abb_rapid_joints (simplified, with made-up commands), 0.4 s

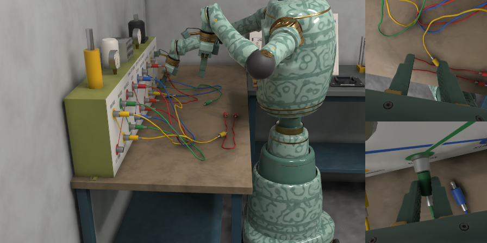R joints 70 29 -74 84 71 -87 81, 610 -156 904, 44 1 -90, -1 -100 -1, 16. L joints 71 73 -41 132 144 -137 106, 371 326 1113, 18 0 -98, 0 -100 0, 34. Torso joints 347. Base. Camera 250 1916 1586, 12 -91 -39, -99 -11 -3
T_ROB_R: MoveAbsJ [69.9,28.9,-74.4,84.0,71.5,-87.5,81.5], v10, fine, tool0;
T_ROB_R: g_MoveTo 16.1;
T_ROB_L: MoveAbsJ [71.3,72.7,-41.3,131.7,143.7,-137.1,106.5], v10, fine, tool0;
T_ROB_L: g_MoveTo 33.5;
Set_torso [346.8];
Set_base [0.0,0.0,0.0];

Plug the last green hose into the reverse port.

T_ROB_R: MoveAbsJ [69.7,29.0,-74.4,84.2,70.8,-86.9,81.4], v10, fine, tool0;
T_ROB_R: g_MoveTo 29.8;
Set_base [-0.3,0.0,0.0];
